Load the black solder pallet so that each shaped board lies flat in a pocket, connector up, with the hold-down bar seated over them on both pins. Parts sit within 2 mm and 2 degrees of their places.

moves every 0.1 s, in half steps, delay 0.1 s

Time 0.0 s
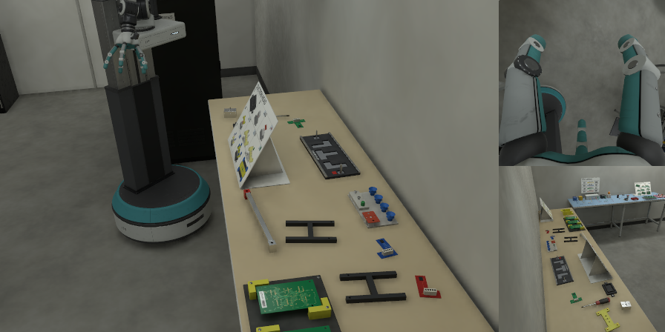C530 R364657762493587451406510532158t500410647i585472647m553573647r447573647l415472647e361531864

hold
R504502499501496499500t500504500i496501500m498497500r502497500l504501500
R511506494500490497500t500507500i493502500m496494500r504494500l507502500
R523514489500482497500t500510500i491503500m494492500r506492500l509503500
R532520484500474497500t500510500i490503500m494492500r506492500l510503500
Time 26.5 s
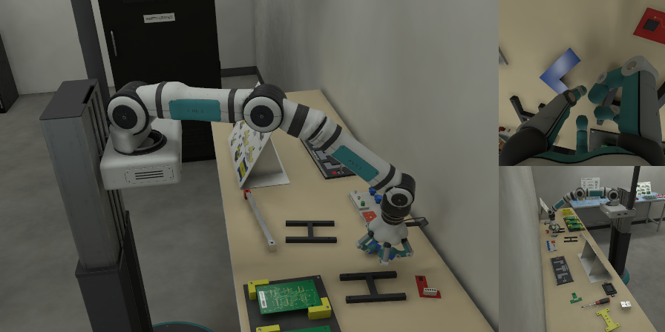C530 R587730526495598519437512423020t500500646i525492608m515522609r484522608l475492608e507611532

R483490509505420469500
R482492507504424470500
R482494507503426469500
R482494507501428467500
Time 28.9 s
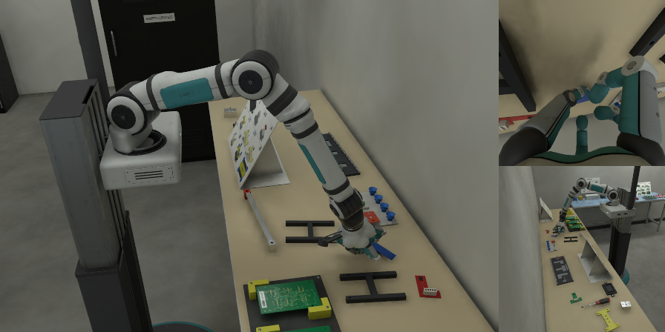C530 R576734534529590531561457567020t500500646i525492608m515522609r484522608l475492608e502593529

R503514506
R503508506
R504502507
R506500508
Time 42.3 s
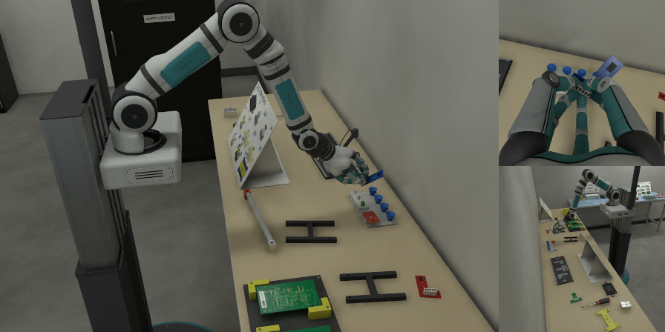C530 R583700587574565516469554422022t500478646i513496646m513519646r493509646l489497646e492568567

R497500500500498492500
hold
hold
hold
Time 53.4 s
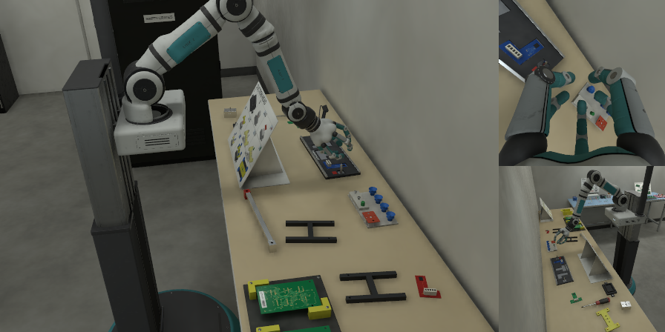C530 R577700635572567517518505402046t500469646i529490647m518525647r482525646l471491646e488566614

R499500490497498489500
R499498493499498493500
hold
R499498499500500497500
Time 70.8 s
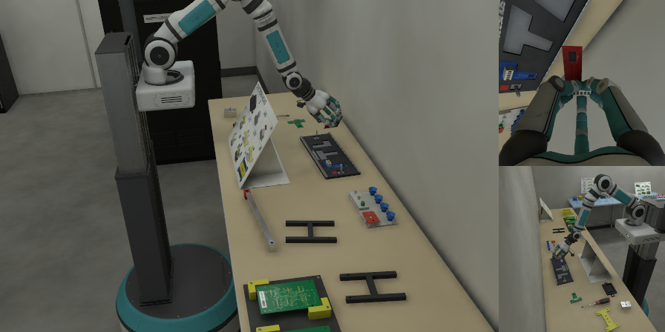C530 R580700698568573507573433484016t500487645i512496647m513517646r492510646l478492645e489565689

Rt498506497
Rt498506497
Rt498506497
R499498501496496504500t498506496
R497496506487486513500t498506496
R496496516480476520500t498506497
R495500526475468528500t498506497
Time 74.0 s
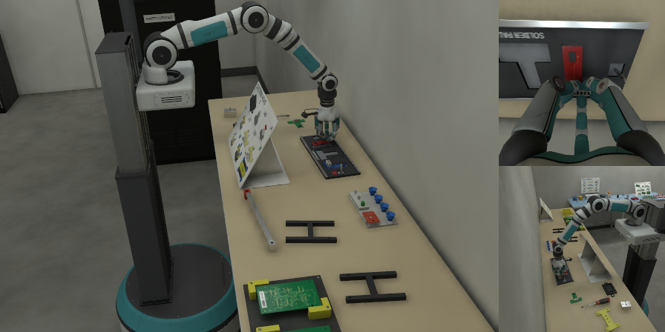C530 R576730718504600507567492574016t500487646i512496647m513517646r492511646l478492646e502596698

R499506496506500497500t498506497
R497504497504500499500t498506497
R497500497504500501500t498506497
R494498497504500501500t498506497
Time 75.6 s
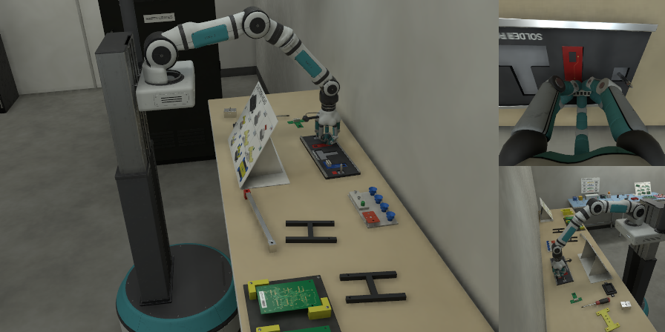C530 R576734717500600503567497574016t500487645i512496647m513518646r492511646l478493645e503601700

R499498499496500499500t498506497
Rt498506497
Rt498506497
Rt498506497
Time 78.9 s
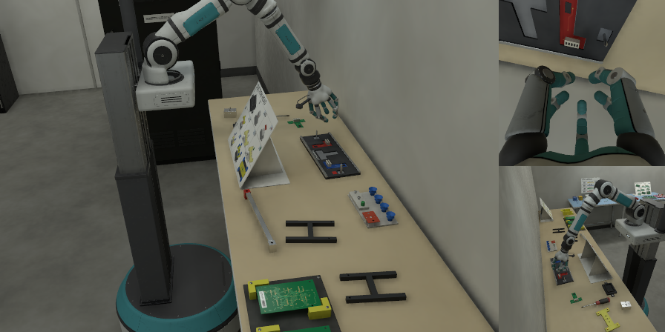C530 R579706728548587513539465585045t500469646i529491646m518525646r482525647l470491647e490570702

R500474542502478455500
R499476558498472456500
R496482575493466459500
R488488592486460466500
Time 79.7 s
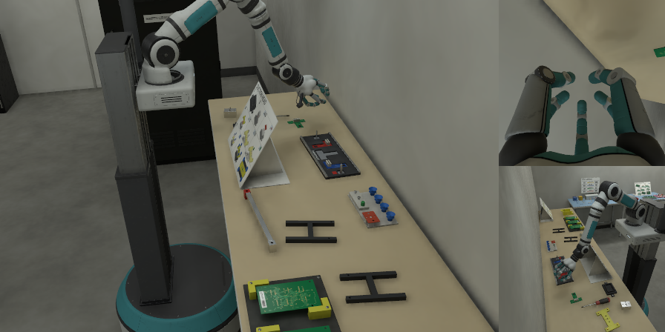C530 R571701763568565535471480593045t500469646i529491646m518525646r482525647l471490646e484571717

R441510560465462513500
R451514541465468524500
R458516531465474530500
R466516523466478531500
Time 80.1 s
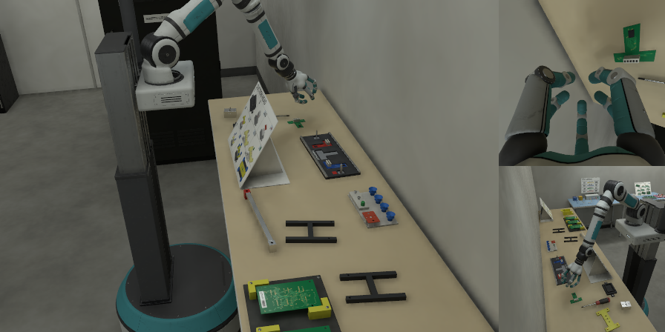C530 R560705774548582531449497586045t500469646i529491646m518525646r482525647l471490646e480570722

R469520520468480533500
R472522517471480533500
R475526517472480534500
R479530513473482533500
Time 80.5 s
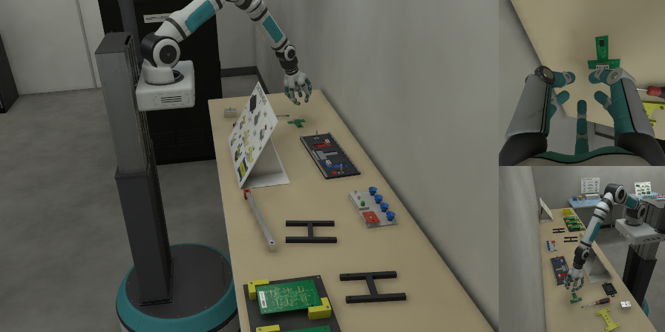C530 R553710778522596516437502577045t500469646i529491646m518525646r482525647l471490646e482576727

R482534510476484530500
R483536509479484524500
R487536504485486519500
R492536500492490511500
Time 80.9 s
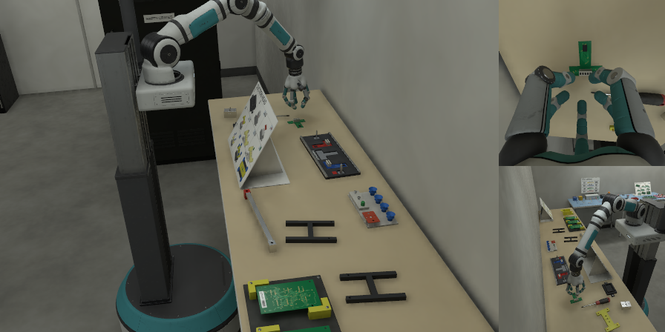C530 R550719780503600501428501569045t500469646i529491646m518525646r482525647l471490646e485590732

R496534499497494506500
R499528499
R499522499
R499514499
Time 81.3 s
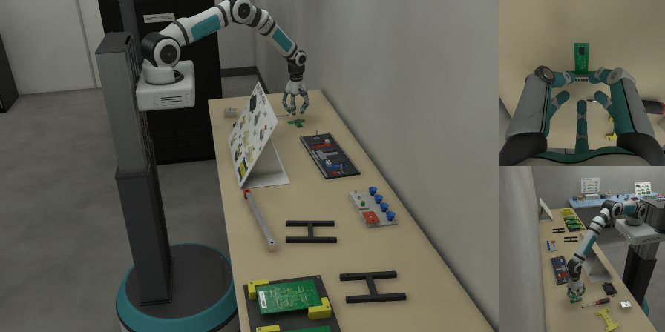C530 R549725780500600500426500567045t500469646i529491646m518525646r482525647l471490646e487596733

R497506497
hold
hold
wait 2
R500512497t500502500i498500500m499498500r501499500l502501500
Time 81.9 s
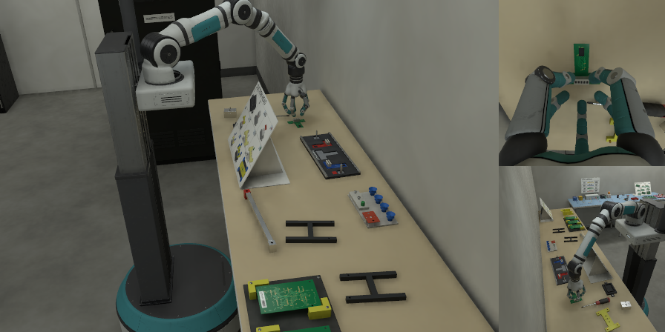C530 R549726780500600500426500567045t500469646i529491646m518525646r482525647l471490646e487597733

R501524499t500503499i495501498m498497498r503496498l504502498
R499530499t500500501i499500500m500500501r501499500l501500500
R499528499t500501500i498501499m499499500r502498499l502501499
R499522499t500504499i494502498m496494498r504494498l507502498
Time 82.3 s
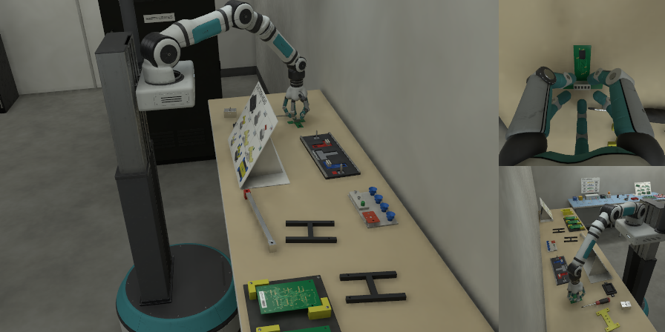C530 R550733780500600500426500567042t500470647i527491646m517524646r484523646l473491646e488602734

R497516497t500501500i501500500m500499500r500499500l499500500
Ri502499501m501501501r498502501l498499501
Rt500498501
hold
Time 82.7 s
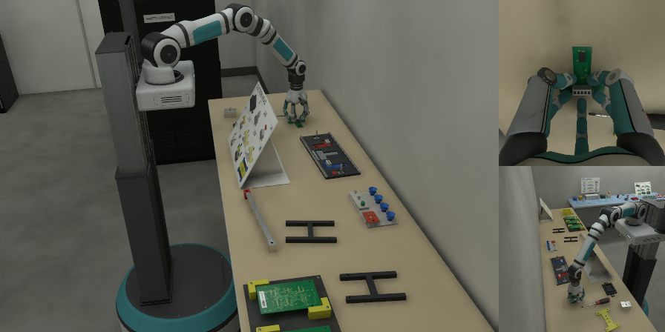C530 R550735780500600500426500567040t500472646i527491646m517523646r484522646l473491646e488604734

hold
Rt500503500i498501500m498497500r502497500l502501500
Rt500505500i496501500m497496500r503496500l504501500
Rt500505500m497496500
Rt500505500i496501500m497496500r503496500l504501500
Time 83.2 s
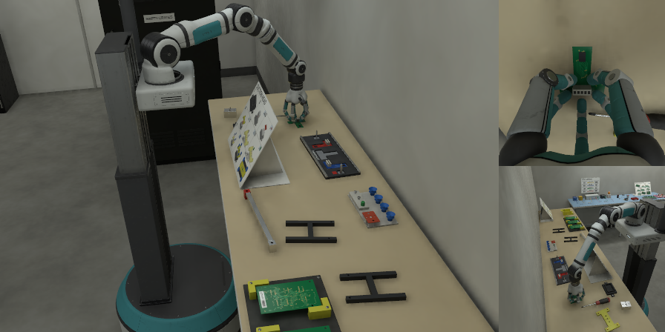C530 R549735780500600500426500567034t500476647i524492646m515520647r485520647l476492646e488604734

Rt500505500i496501500m497496500r503496500l504501500
Rt500505500i496501500m496495499r503496500l504502500
Rt500505500i496502500m500500499r503496500l499500500
Rt500505500i496502500m500500499r503496500
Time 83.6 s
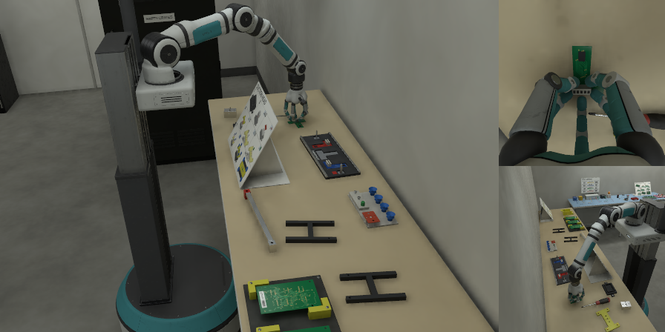C530 R549735780500600500426500567025t500481647i520493646m514518647r488516647l477492647e488604734

Rt500505500i496502500r503496500
Rt500505500i496501500r503496500
Rt500505500i495501500r503495500
Rt500501500i495501500r502497500
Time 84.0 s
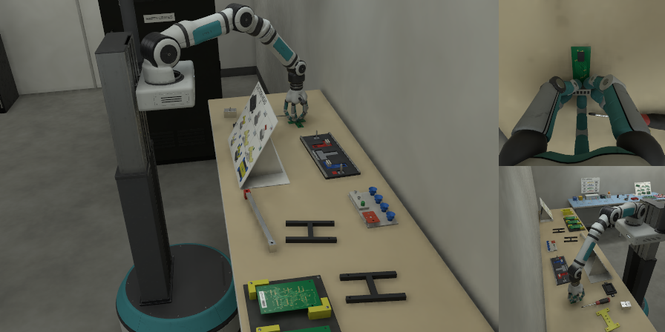C530 R550735780500600500426500567019t500486647i516495647m514519647r491512648l476492647e488604734

Rt500500499i495502500r500500499
Ri495502500
Rt500504499i498501499m498498499r503495498l503501499
Rt500508497i493503495m494493496r508490495l508503496
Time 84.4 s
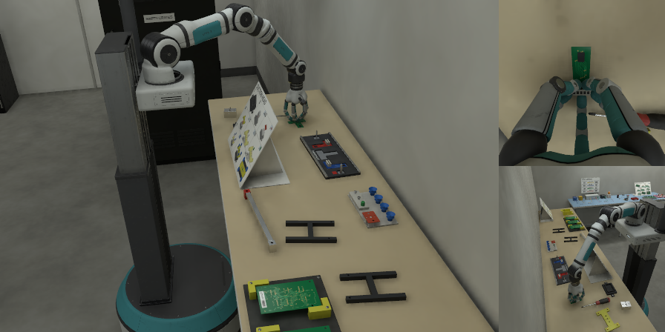C530 R549735780500600500426500567019t500486647i512496647m514519647r490513647l476492647e488604734

Rt500511494i488504491m491488493r511485491l514505493
Rt500512493i486505490m490487492r512484489l515505493
R500494497
R500488497t500510494i488504492
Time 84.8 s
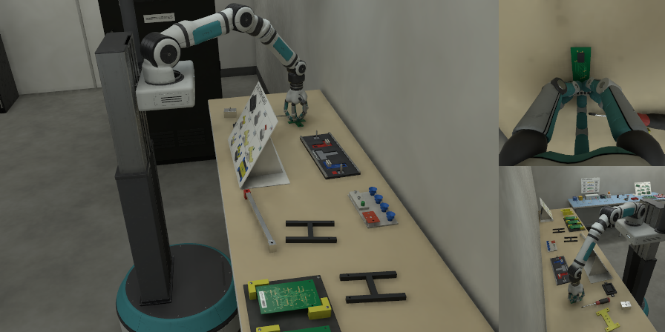C530 R550735780500600500426500567015t500489646i511496645m513517646r492512648l478493646e488604734

R499478499
R497468497
R497462497
R497458497
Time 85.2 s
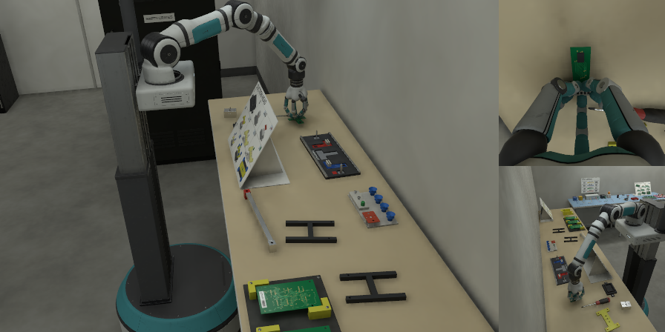C530 R550729780500600500426500567015t500489646i511496645m513517646r492512648l478493646e487599734

R499466499
R499482499i489505493r512484488
hold
hold
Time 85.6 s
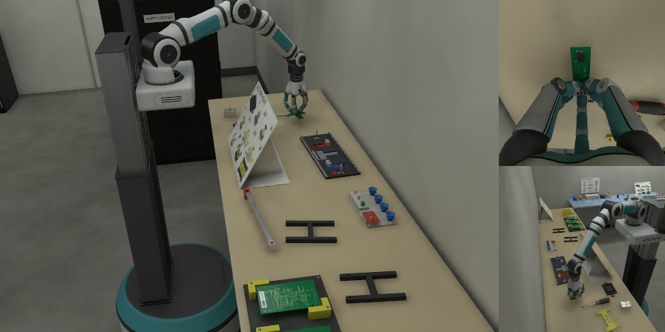C530 R550725780500600500426500567015t500489646i511496645m513517646r492512648l478493646e487596733

R499468499
R499440496501504496500
R503432489511524486500
R507442482521542479500
R513452476528552474500
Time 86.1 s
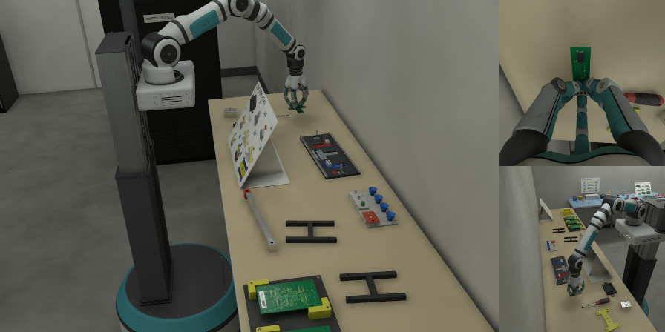C530 R551714779508600505434501575015t500489646i511496645m513517646r492512648l478493646e483582729

R515462473532556473500i490505494m490489492r512483487l513504493
R517468472537556474500
R520472469541556476500
R521476464544556478500
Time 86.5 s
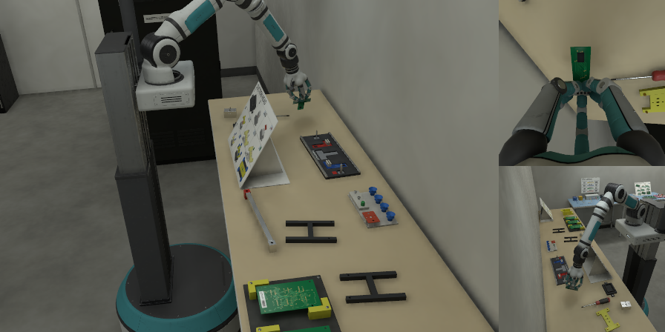C530 R555706774532592522470488595015t500488646i511496646m513517646r492511647l478492646e480570723

R524478462548558480500
R528482455552562484500
R531484449558564490500
R533486443562568497500
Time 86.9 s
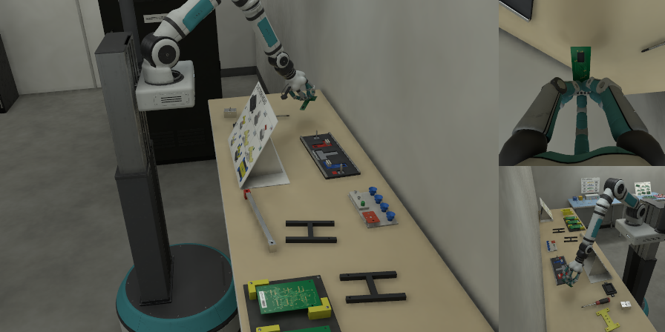C530 R562702766556576533509455589015t500488646i511496646m513517646r492511647l478492646e481567718

R533490438562570505500
R531494432561570515500
R528496426560570522500
R525498423561570524500
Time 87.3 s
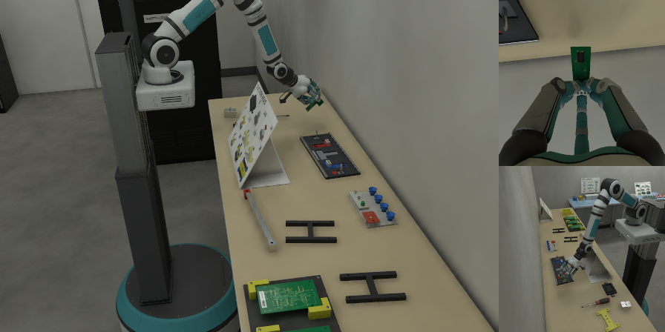C530 R569700752569565532550426545015t500488646i511496646m513517646r492511647l478492646e485568712

R521498422561570524500t501511494i491505495m490490493r512483487
R515498419561570524500
R512498419562570522500
R506498419561570521500
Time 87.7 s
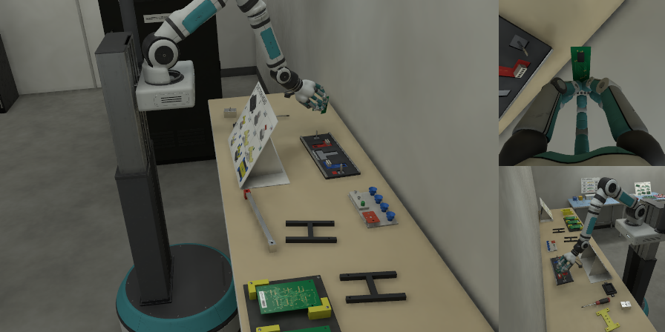C530 R574700735572565524569432477015t500488646i511496646m513517646r492511647l478492646e487567704

R501500419560570522500
R495504419555570529500
R494508424551570536500
R492510431544568541500
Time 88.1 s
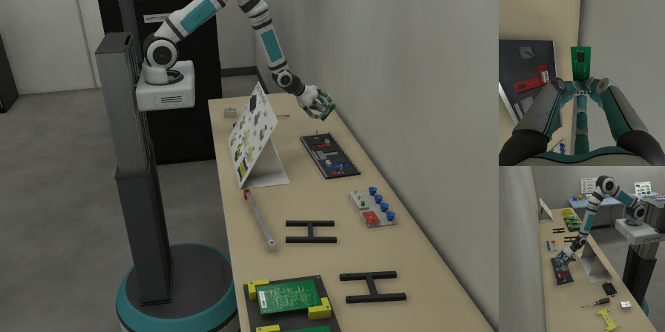C530 R574701718569570516552467421015t500488646i511496646m513517646r492511647l478492646e487565697

R492512439536564544500
R491514449527558544500t501511494r513482486l512505494
R493514456520552539500
R493516462517548537500
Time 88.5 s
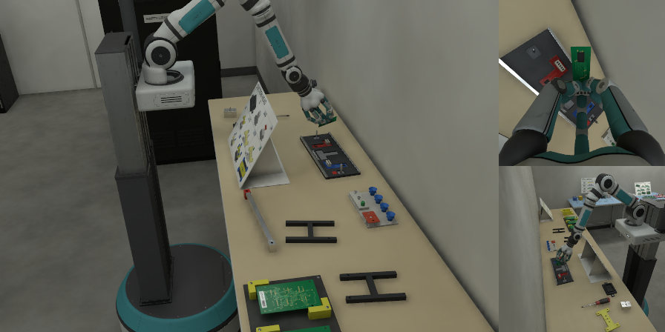C530 R572705706550587507515500401015t500488646i511496646m513517646r492511647l478492646e488564692

R493518465513546535500
R493518465509544534500
R493524468507548538500
R493530468505554541500
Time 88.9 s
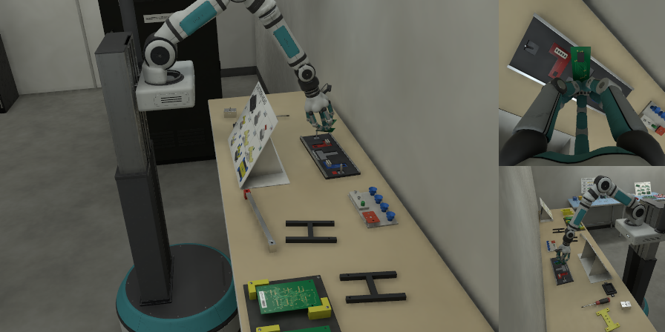C530 R570710699527596503479509403015t500488646i511496646m513517646r492511647l478492646e492570690

R494538469503554540500
R496540476500552534500t501511494
R496540482500546525500t501511494
R497538489499536516500t501511494
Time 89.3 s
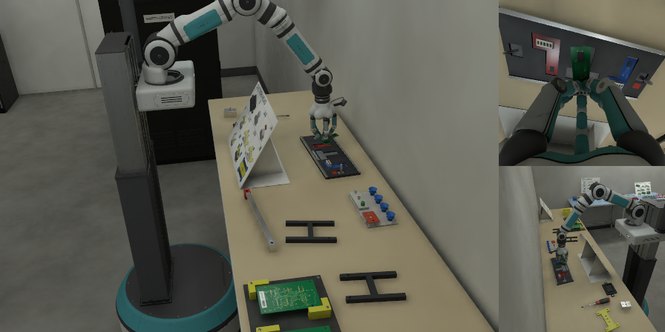C530 R568718693500600499441499419015t500488646i511496646m513517646r492511647l478492646e499583688

R497536494499522507500t501511493
R497532497499510501500t501511493
R499526499t501511493
R499520499501500499500t501511494
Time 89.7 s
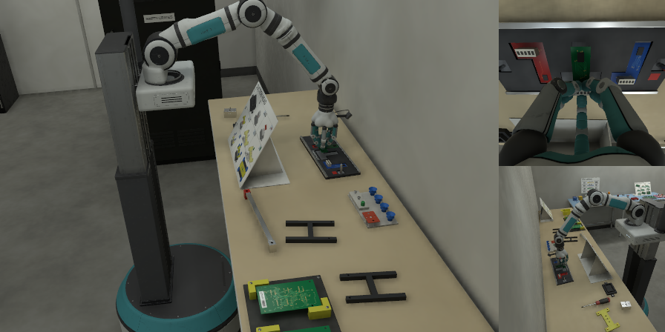C530 R568726692494600499430495429015t500488646i511496646m513517646r492511647l478492646e502590688

R499510499t501511494
Rt501511494
Rt501512494
Rt501512494
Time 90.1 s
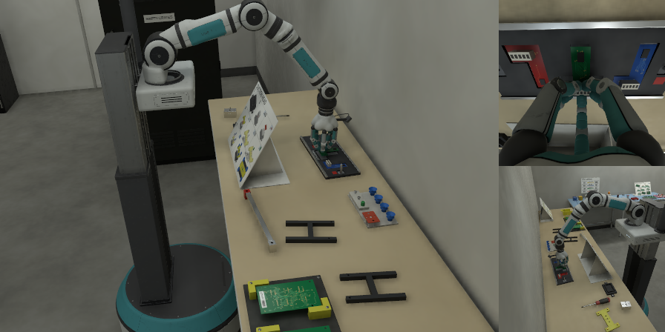C530 R568729692495600500430496429015t500488646i511496646m513517646r492511647l478492646e502591687

Rt502512493
Rt502511493r513482485
Rt502511493
Rt502511493
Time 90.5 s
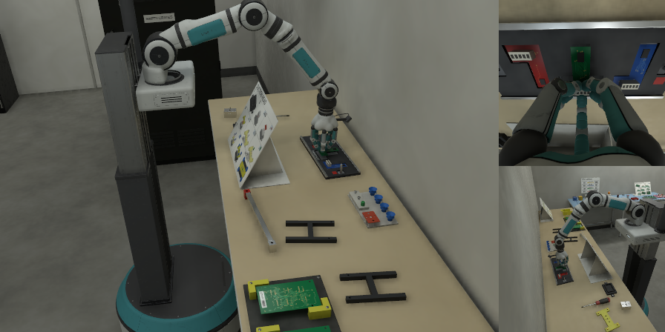C530 R568729692495600500430496429015t500488646i511496646m513517646r492511647l478492646e502591688

R499500499501500501500t502511493r513482486
R497506500506500506500t502511493
R497512500510500510500t502511494
R499512499509500508500t502512494
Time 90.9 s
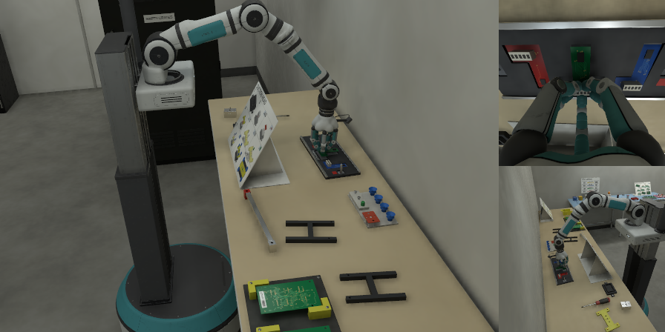C530 R568730693491600503430496429015t500488646i511496646m513517646r492511647l478492646e503594686

R500510497506500506500t502512494
R500504497503500503500t502512493
R497504497501500501500t502512493
R500500497503500500500t502512493
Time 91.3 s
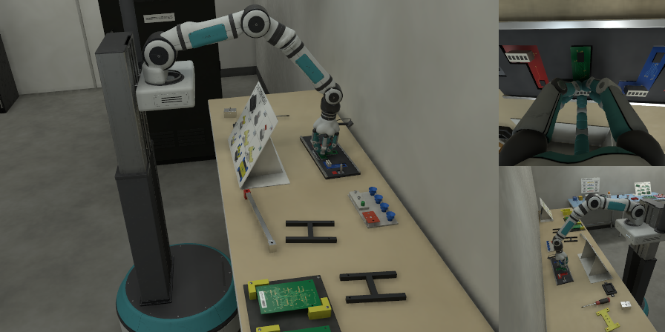C530 R568732692488599506430496428015t500489646i511496646m513517646r492511647l478493646e504597685

R501500499t502511493m489490493
R501500499503500497500t502511493l512504494
R499500499504500493500t502511493
Rt502511494
